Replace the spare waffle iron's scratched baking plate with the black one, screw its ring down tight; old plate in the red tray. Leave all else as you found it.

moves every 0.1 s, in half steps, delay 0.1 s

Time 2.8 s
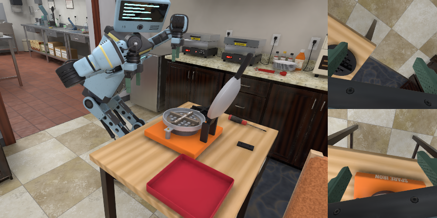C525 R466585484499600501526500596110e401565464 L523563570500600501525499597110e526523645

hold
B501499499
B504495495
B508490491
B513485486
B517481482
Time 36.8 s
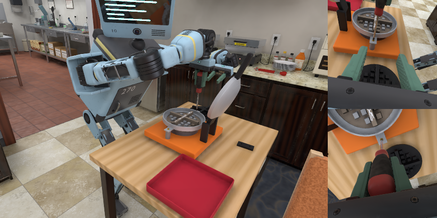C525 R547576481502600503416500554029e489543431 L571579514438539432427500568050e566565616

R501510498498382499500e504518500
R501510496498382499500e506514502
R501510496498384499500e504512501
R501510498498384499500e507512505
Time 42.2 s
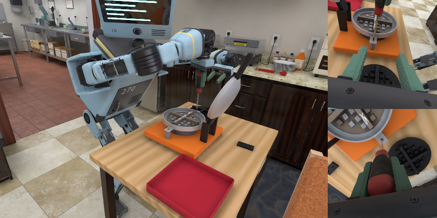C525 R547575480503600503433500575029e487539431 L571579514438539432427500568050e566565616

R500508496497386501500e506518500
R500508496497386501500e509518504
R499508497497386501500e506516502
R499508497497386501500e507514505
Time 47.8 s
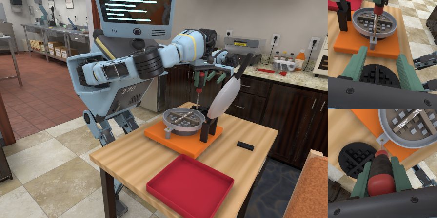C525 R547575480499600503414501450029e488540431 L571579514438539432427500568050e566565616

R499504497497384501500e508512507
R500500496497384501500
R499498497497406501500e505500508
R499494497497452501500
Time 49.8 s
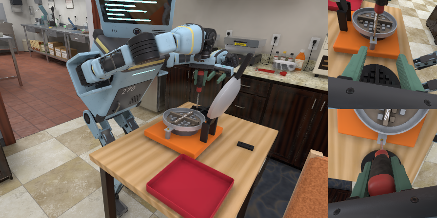C525 R547574480501600502410500543029e483526434 L571579513438539432427500568050e566565616

R502500501502618501500 L500500500
R502500501502618501500e490472515
R502500501500618500500
R500498500500618500500e490468522
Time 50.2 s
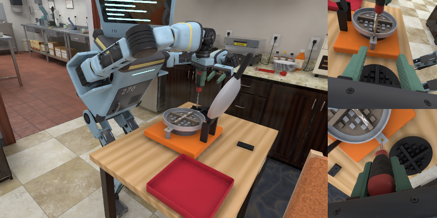C525 R547574480502600501466500594029e481522436 L571579513438539432427500568050e566565616

R500498500502618501500
R500498500502618501500e490472526
R500500500500618500500
R500500500500618500500e492472531
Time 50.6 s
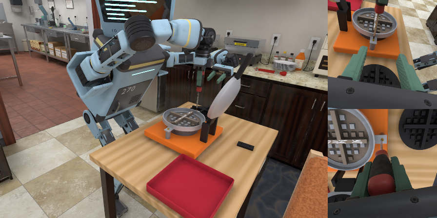C525 R547574480502600498561500579029e479514443 L571579513438539432427500568050e567565616

R500500500500618500500
R501500498500618500500e492476531
R500502500502610501500
R500500500500570500500
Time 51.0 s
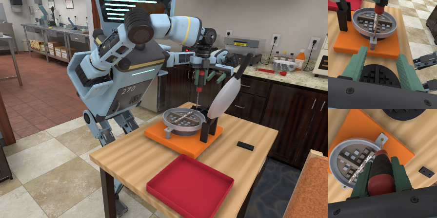C525 R547574479500600497599501513029e478510448 L571579513438539432427500568050e566565616

R500500500500524500500
hold
hold
R501508498
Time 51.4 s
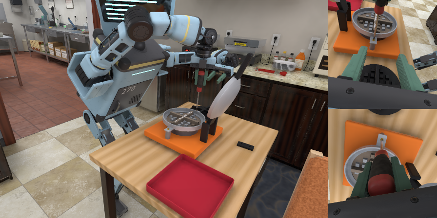C525 R547574479499600497598500482029e477509450 L571579513438539432427500568050e566565616

R501516498500492500500e505512487
R500514500500450500500e518542453
R500512500500406500500e530578426
R499510497500386500500e533586431
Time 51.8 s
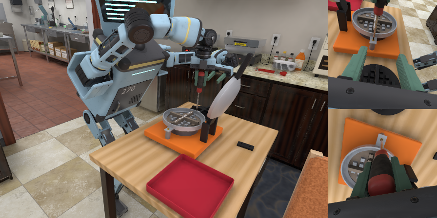C525 R547575480500600497600500507029e481517441 L571579514438539432427500568050e566565616

R499510497500382500500e519560456
R498510499499380502500e513538477
R498510499497380501500e511532483
R498510499497380501500e508530484
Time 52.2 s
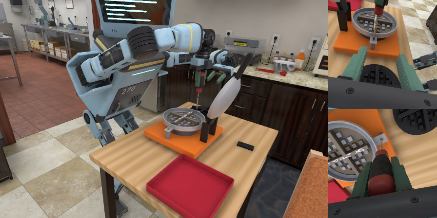C525 R547575480503600498558500582029e483526434 L571579514438539432427500568050e566565616

R499510497499380502500e508528486
R497510497497386503500e507528488
R497510497497392503500e505518493
R499510497497390501500e504514495
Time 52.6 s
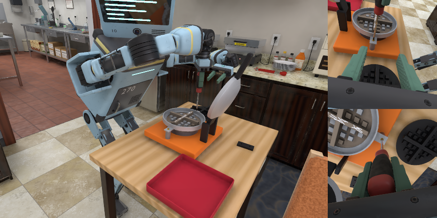C525 R547575480504600501475500597029e484531431 L571579514438539432427500568050e566565616

R499510497497386501500e510520497
R499510497497382501500e508526495
R500510496497380501500e511526498
R501510496497382501500e511524500
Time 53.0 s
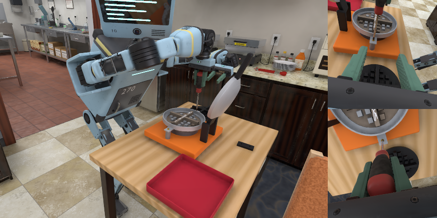C525 R547575479503600503416501555029e485534431 L571579514438539432427500568050e566565616

R501510498497384501500e510522502
R501510498497384501500e511522504
R499510497497386501500e511520504
R499510497497386501500e512518507
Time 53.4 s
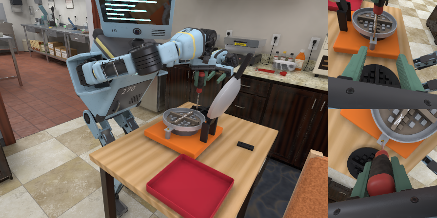C525 R547575479500600503404501471029e487538431 L571579514438539432427500568050e566565616

R501510498497386501500e512514509
R501508498497386503500e511514511
R499504497497384503500e509510510
R499500497497402501500
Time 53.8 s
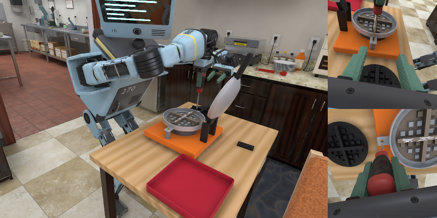C525 R547575479498600502469502405029e489541432 L571579514438539432427500568050e566565616

R499496497497448501500
R499494497497502501500e506504507
R498494499497558501500
R497498501500596500500
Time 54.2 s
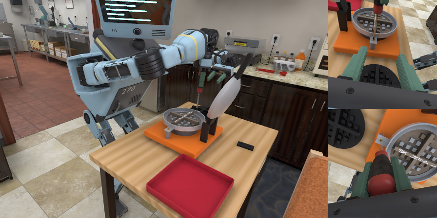C525 R547574479497600501491501400029e490542433 L571579513438539432427500568050e566565616

R498500499500610500500
R498500499500612500500e493486495
R499500502500614500500
R499500502502614501500e491484495
